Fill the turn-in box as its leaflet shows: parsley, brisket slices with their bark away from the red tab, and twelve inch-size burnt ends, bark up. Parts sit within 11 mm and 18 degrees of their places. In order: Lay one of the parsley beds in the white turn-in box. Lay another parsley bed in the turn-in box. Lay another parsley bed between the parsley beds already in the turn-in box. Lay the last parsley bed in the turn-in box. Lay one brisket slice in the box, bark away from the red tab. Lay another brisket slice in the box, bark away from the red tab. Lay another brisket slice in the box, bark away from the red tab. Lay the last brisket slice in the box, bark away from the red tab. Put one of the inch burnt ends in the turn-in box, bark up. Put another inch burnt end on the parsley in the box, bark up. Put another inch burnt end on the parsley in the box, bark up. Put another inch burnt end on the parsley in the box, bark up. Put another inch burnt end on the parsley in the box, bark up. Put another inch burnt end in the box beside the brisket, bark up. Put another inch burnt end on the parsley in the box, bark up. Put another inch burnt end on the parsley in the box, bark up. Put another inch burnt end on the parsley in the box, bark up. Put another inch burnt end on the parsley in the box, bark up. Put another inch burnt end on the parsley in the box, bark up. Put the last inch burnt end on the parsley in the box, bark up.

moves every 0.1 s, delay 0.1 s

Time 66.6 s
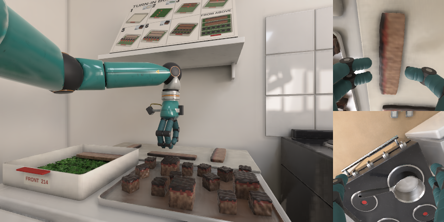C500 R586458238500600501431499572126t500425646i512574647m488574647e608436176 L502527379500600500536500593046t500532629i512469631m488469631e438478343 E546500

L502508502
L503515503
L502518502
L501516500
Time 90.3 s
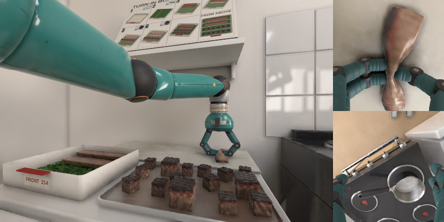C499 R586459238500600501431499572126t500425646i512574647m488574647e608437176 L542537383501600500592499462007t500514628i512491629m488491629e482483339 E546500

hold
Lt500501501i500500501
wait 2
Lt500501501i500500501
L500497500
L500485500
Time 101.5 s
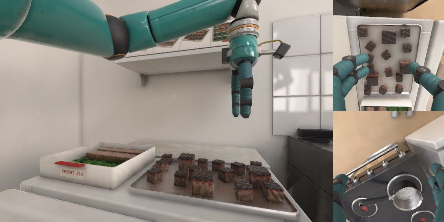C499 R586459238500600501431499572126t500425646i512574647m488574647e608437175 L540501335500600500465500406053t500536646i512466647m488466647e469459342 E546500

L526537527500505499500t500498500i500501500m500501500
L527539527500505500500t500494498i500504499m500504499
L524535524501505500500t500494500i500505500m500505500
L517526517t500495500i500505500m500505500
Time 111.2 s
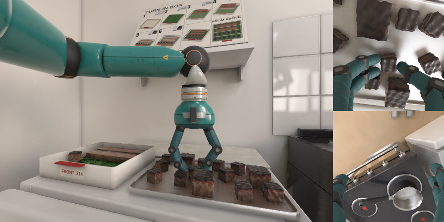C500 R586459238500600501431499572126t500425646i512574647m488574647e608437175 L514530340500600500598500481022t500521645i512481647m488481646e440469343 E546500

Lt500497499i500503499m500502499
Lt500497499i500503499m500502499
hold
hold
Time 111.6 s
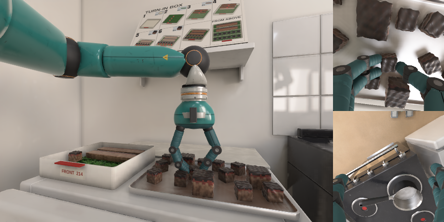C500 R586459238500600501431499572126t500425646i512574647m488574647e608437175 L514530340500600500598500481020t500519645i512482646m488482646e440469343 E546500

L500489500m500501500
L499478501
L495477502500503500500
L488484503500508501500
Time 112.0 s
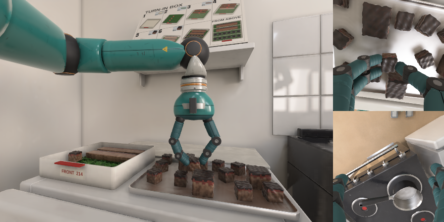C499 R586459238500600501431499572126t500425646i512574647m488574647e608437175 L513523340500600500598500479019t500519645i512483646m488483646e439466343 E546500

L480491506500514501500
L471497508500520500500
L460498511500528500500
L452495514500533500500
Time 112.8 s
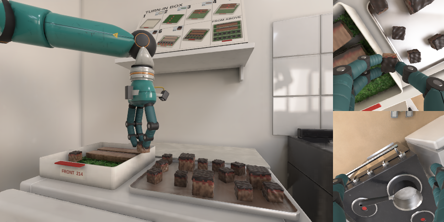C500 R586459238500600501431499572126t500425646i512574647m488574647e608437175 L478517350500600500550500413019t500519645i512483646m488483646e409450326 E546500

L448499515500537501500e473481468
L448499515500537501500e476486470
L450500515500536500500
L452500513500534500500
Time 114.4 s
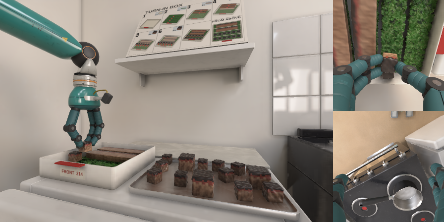C500 R586459238500600501431499572126t500425646i512574647m488574647e608437175 L443522360500600500467500406017t500518645i512484646m488483646e396441308 E546500

L500516500i500501500m500501500
L500507500t500502500i500498500m500498500
Lt500505500i500495500m500495500
Lt500506500i500495500m500495500
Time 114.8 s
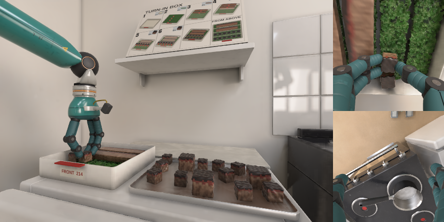C500 R586459238500600501431499572126t500425646i512574647m488574647e608437175 L443526360500600500467500406022t500520645i512481646m488481646e396442309 E546500

Li500496500m500496500
hold
hold
hold
L501490501t500502500i500498500m500498500
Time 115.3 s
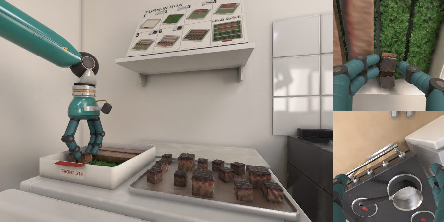C500 R586459238500600501431499572126t500425646i512574647m488574647e608437175 L443526360500600500467500406030t500524645i512478646m488477646e396442309 E546500

L505482501
L513485502
L524492503
L540497506500501500500
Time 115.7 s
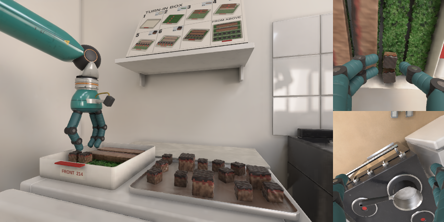C499 R586459238500600501431499572126t500425646i512574647m488574647e608437176 L447521361500600500467500406033t500526645i512476646m488476647e397442311 E546500

L554500508500502500500
L563501509
L566500509500501500500
L567500509500502500500
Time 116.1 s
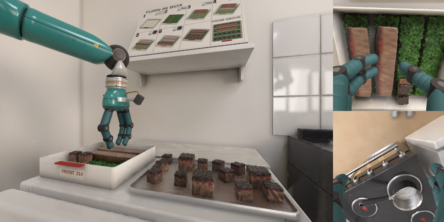C500 R586459238500600501431499572126t500425646i512574647m488574647e608436175 L475520365500600499465499406033t500526645i512476646m488476647e411453328 E546500

L564501509e547525533
L552502507e542515523
L537502505501501500500e530510514
L519502502
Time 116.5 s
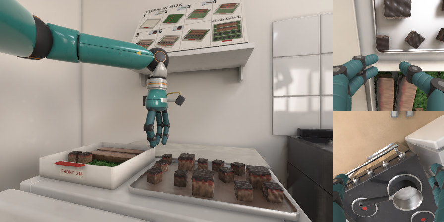C500 R586459238500600501431499572126t500425646i512574647m488574647e608436175 L496521368499600499464499407033t500526645i512476646m488476647e429461339 E546500

hold
L500501500
hold
L500502500
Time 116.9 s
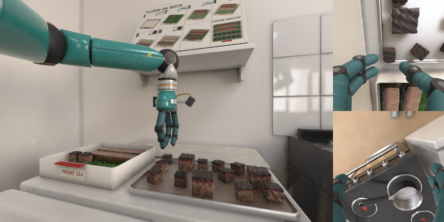C500 R586459238500600501431499572126t500425646i512574647m488574647e608437175 L499521368500600500463500407033t500526645i512476646m488476647e430462340 E546500

L499509499500498499500
L499517499500495499500
L499520499500494500500
L499519499500495500500
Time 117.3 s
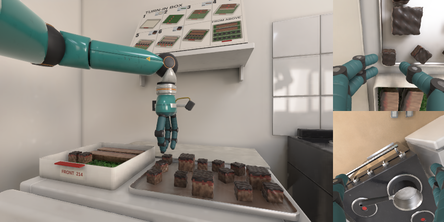C500 R586459238500600501431499572126t500425646i512574647m488574647e608437175 L499528368500600500469500405033t500526645i512476646m488476647e430464340 E546500

L500511499500497500500
hold
L500500500
Lt500496500i500504500m500504500
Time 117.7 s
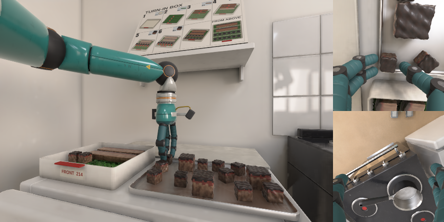C500 R586459238500600501431499572126t500425646i512574647m488574647e608437175 L499530367500600500471500404033t500526645i512476646m488476647e430465340 E546500

Li500505500m500505500
Lt500495500
Lt500496500i500505500m500505500
Lt500499500i500501500m500501500
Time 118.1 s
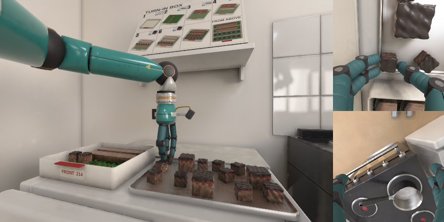C500 R586459238500600501431499572126t500425646i512574647m488574647e608437175 L499530367500600500471500404024t500521645i512480647m488480647e430465340 E546500

Lt500497499i500503499m500503499
Lt500497499
hold
hold
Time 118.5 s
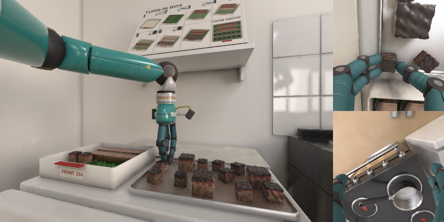C500 R586459238500600501431499572126t500425646i512574647m488574647e608437175 L499530367500600500471500404020t500519645i512482646m488482646e430465340 E546500

L500486500
L499473500
L495471499
L489477497
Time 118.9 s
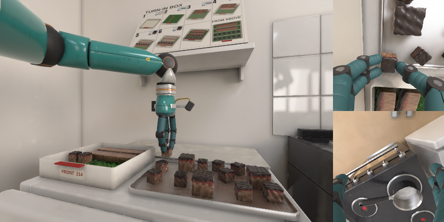C499 R586459238500600501431499572126t500425646i512574647m488574647e608437175 L497520367500600500471500404020t500519645i512482646m488482646e429462339 E546500

L477484495500501500500
L464491493
L450496490500501500500
L440499487500502500500
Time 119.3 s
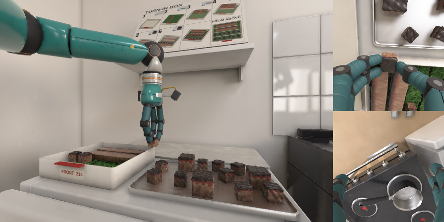C500 R586459238500600501431499572126t500425646i512574647m488574647e608437175 L482517364500600500470501405020t500519645i512482646m488482646e415455332 E546500

L434500486
L435500486499502500500e461475455
L448499489
L463499492
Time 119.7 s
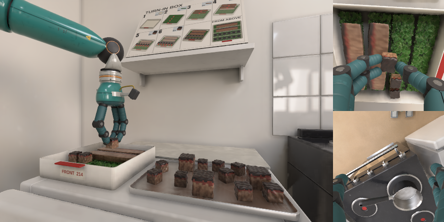C499 R586459238500600501431499572126t500425646i512574647m488574647e608437175 L454517358501600500467500406020t500519645i512482646m488482646e398444313 E546500

L480500496500500501500
hold
hold
hold
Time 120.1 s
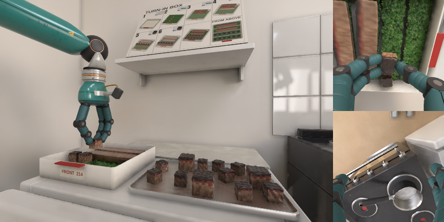C500 R586459238500600501431499572126t500425646i512574647m488574647e608437175 L451517357500600500467500406020t500519645i512482646m488482646e396443309 E546500

hold
L499510500
L499520501
L500523501
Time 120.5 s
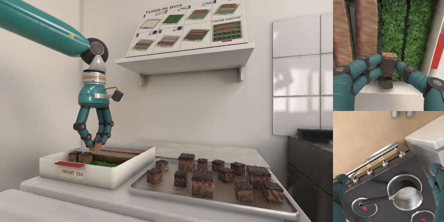C500 R586459238500600501431499572126t500425646i512574647m488574647e608437175 L451522358500600500467500405020t500519645i512482646m488482646e397443311 E546500

L500520500
L499512500t500499500i500501500m500500501
Lt500502500i500498500m500497500
Lt500504501i500496501m500496501
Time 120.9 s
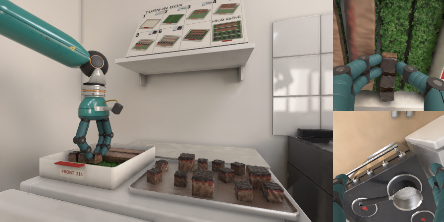C500 R586459238500600501431499572126t500425646i512574647m488574647e608437175 L451527358500600500467500405021t500520645i512482646m488481647e398443312 E546500

Lt500504500i500496500m500496500
Lt500503500i500497500
hold
hold
hold
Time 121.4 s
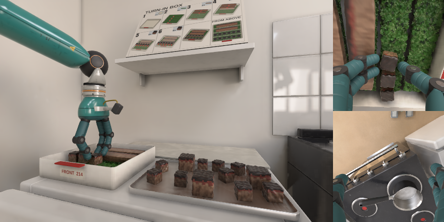C500 R586459238500600501431499572126t500425646i512574647m488574647e608437175 L451527358500600500467500405030t500524645i512477646m488477647e397443312 E546500

L501491500500501500500t500502500i500498500m500498500
L504482500
L512484499500501500500
L521492499499502500500
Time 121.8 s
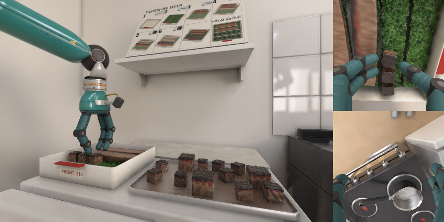C499 R586459238500600501431499572126t500425646i512574647m488574647e608437175 L453521358500600500466500406033t500526645i512476646m488476647e398443312 E546500

L536497498499505500500
L549499497500506500500
L559500496500507500500
L564501496500508500500
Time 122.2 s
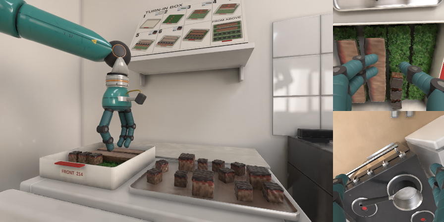C500 R586459238500600501431499572126t500425646i512574647m488574647e608437175 L473520356500600500458500409033t500526645i512476646m488476647e407450324 E546500

L566502496500508500500
L565503496500508500500e550524533
L565502496500508499500
L565501495501508499500
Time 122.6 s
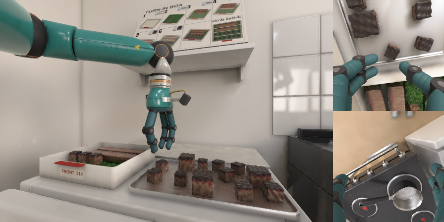C500 R586458238500600501431499572126t500425646i512574647m488574647e608436176 L502521355500600499447499415033t500526645i512476646m488476647e429461339 E546500

L565501495501507500500
L561500496500507500500
L549500497500506499500
L534500498501504499500
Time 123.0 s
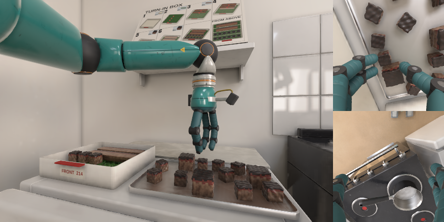C500 R586458238500600501431499572126t500425646i512574647m488574647e608436176 L527521353500600499439499421033t500526645i512476646m488476647e454468344 E546500

L517500498
L505500499500501500500
hold
hold
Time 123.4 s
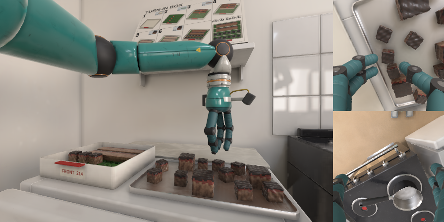C500 R586458238500600501431499572126t500425646i512574647m488574647e608436176 L532521352500600500437499422033t500526645i512476646m488476647e459468344 E546500

L499509501500498500500
L499518501500497500500
L499522500500496500500
L499519500500496499500
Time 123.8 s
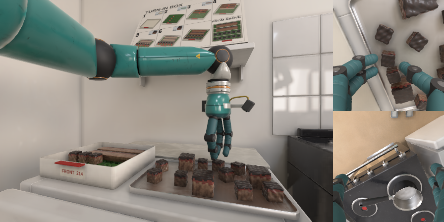C500 R586458238500600501431499572126t500425646i512574647m488574647e608437175 L532528352500600499441499419033t500526645i512476646m488476647e458471344 E546500

L500511500
L500503500
hold
Lt500496500i500504500m500504500
Lm500505500
